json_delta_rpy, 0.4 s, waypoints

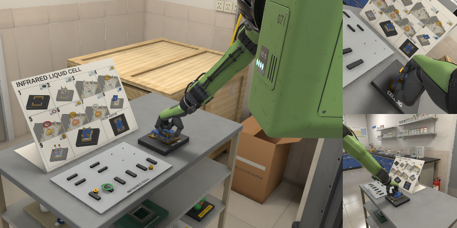R 181 -647 46, 0 0 -100, 87 -50 0, 3, tips 18 34 106, 19 58 108, 7 44 69, -10 42 62. Base. Camera 320 457 658, -12 -90 -42, -99 10 7

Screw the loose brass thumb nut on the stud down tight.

{"arm": {"position": {"x": 0.0, "y": 0.3, "z": -0.1}, "rotation": {"roll": 0.1, "pitch": 0.1, "yaw": 0.0}, "grip": 0.07, "thumb": {"thumb_x": -6.0, "thumb_y": -1.4, "thumb_z": 0.0}, "index": {"index_x": 5.3, "index_y": 4.1, "index_z": 0.0}, "middle": {"middle_x": 0.0, "middle_y": 0.0, "middle_z": -0.7}, "ring": {"ring_x": 0.0, "ring_y": 0.0, "ring_z": 0.1}}}
